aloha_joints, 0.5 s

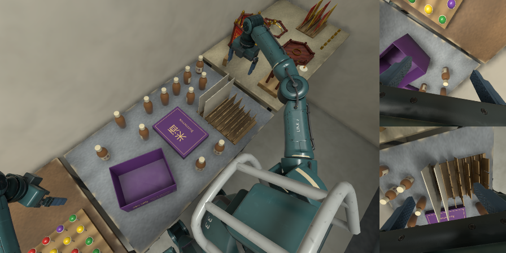R joints 112 36 -120 31 113 -97 -111, 584 -462 307, -1 -1 -100, -98 -21 1, 110. L joints 90 67 -64 83 92 -111 -41, 465 436 319, 6 -11 -99, 85 53 -1, 110. Torso joints 369. Base. Camera 134 145 1008, 37 -29 -88, -54 -84 4
[1.579, 1.173, -1.116, 1.444, 1.610, -1.939, -0.716, 1.00, 1.954, 0.631, -2.101, 0.539, 1.967, -1.698, -1.935, 1.00, 0.369, 0.000, 0.000, 0.000]

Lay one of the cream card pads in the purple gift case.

[1.579, 1.174, -1.116, 1.445, 1.610, -1.938, -0.716, 1.00, 1.955, 0.632, -2.101, 0.541, 1.967, -1.698, -1.934, 1.00, 0.369, 0.004, 0.009, 0.000]
